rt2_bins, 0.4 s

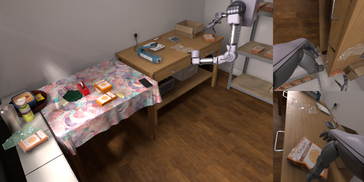R 430 -511 74, 0 0 -100, 84 55 0, 96, tips 15 -26 117, 27 118 116, 5 119 118, -17 119 113, -42 112 96. L 362 100 71, 25 -97 0, 0 0 100, 33, tips 15 -23 124, 23 -71 125, 5 -71 125, -13 -71 122, -33 -71 109. Base. Camera -307 2040 1064, 50 -65 -57, -83 -55 -9

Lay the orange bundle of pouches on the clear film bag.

0 128 126 126 128 128 128 0 128 128 128 128 128 128 128 128 128 128 128 128 128 128 128 128 128 128 128 128 128 168 128 128 128 128 128 128 128 128 128 128 128 128 128 128 128 128 128 128
